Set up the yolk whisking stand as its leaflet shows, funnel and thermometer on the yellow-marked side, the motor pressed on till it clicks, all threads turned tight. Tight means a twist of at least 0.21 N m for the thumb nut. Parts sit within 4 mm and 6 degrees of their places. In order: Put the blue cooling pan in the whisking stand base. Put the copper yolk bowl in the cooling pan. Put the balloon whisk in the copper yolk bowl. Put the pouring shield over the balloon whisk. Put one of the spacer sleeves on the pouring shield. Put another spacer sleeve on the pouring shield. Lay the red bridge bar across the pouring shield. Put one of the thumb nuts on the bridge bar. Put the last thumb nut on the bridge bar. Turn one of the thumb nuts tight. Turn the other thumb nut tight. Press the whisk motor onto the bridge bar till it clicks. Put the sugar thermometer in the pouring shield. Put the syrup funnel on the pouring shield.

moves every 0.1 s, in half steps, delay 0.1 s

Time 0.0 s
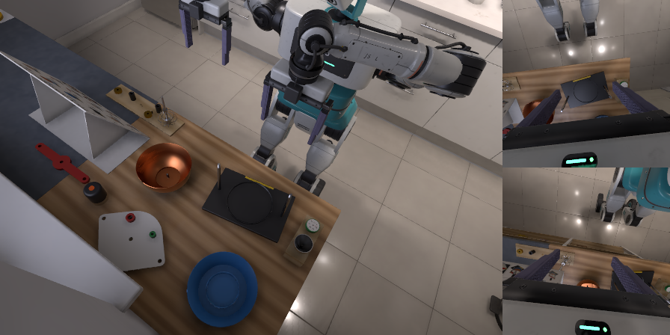C558 R478641443500600500584500446128e470586517 L536640370500600500584500446128e609585365

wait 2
R498500502500502500500
R494500504498506500500
R492500506498508498500
R490498508496512498500e503506516
R486498510496514498500e505508522
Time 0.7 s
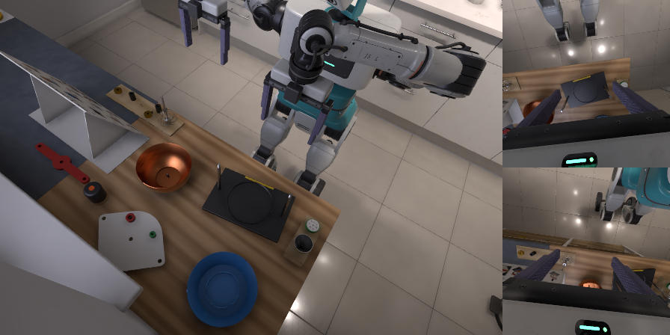C558 R477641444501600499582498442128e470587520 L536640370500600500584500446128e609585365

R484500513496518496500e503514524
R482502515494520494500e503518526
R480502515492522494500e503522530
R483502517492524494500e501526530
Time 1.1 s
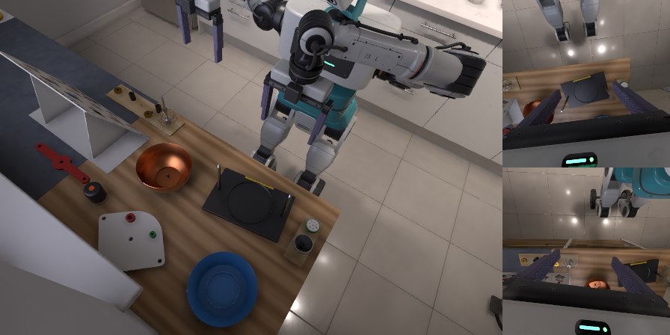C558 R474641447503600495574494433128e470590524 L536640370500600500584500446128e609585365

R483504517494526492500e501528530
R483508517494526488500e501532530
R484512515492528488500e499538530
R486514512492528486500e497542528
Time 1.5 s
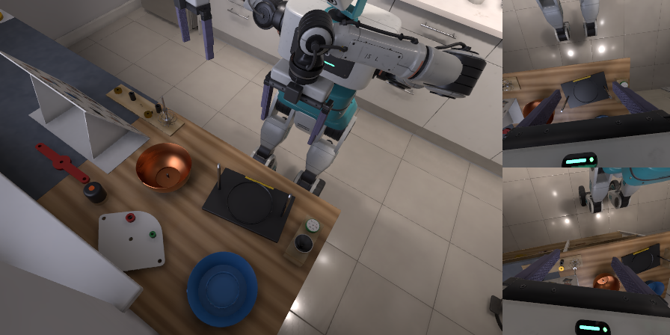C558 R470642450509599487559485421128e470597531 L536640370500600500584500446128e609586365

R488516508491526484500e495544522
R492518504493526484500
R496520500493524482500
R500522494493522480500e488552506
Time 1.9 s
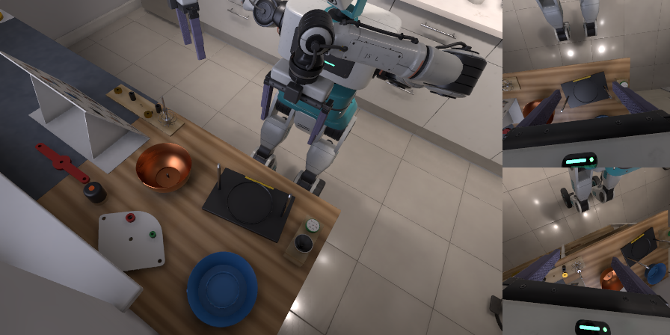C558 R467646452518596477537472411128e468610537 L536640370500600500584500446128e609585365

R502522488495520480500e484554499
R505522482497518480500e480552489
R511522478499516482500e477550483
R517520471501514482500e475546477
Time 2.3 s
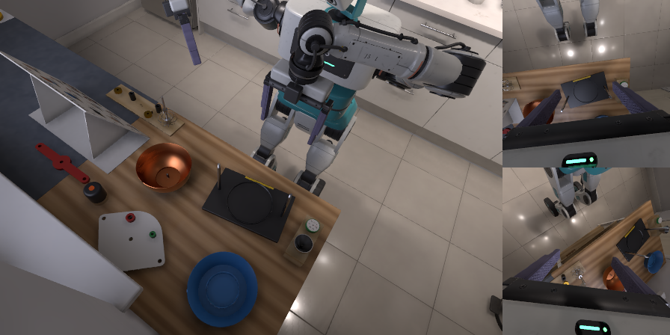C558 R468651449528591471518465408128e465621535 L535640370500600500584500446128e609586365

R519518467501512484500e473538471
R521516465504510486500
R525512463506508486500e475530459
R525510461508506488500e474520455 Le500500500
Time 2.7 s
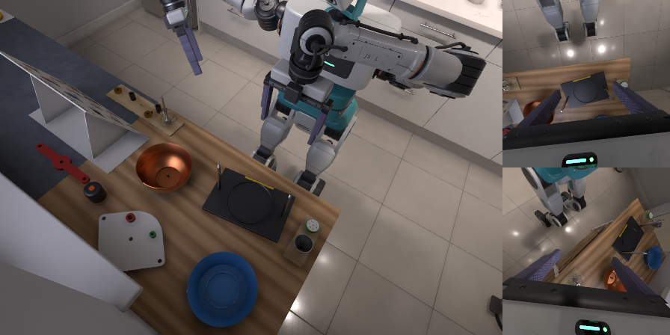C558 R472654443535588470507465407128e461627530 L535640370500600500584500446128e609585365

R525508461510504494500e476510453
R529504459512504496500e476498447 Le500498502
R527504463512504498500e480490451
R521502469512504502500e484484454 Le500496502
